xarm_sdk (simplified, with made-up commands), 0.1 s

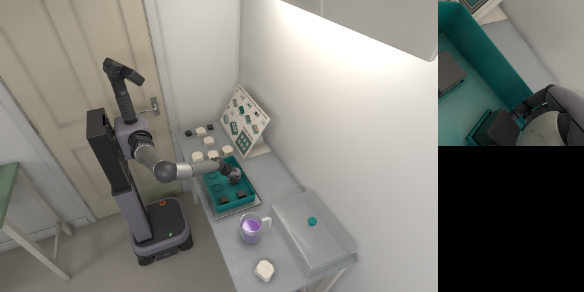R 490 -330 37, 0 0 -100, 100 -2 0, 21, tips 13 16 104, 12 61 105, 5 37 53, -8 36 47. Base. Camera 132 -1125 1099, 24 69 -68, 93 -36 -3
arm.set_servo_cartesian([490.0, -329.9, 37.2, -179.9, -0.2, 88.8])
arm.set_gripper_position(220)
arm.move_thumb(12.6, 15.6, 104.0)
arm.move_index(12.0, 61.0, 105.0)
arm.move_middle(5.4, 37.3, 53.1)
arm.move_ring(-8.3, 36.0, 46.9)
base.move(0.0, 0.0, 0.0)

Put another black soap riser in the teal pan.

arm.set_servo_cartesian([489.9, -329.8, 29.9, -180.0, -0.2, 88.9])
arm.set_gripper_position(62)
arm.move_thumb(13.5, 29.7, 101.2)
arm.move_index(13.9, 47.3, 102.1)
arm.move_middle(5.5, 37.4, 53.1)
arm.move_ring(-8.3, 36.0, 46.8)
base.move(0.0, 0.1, 0.0)
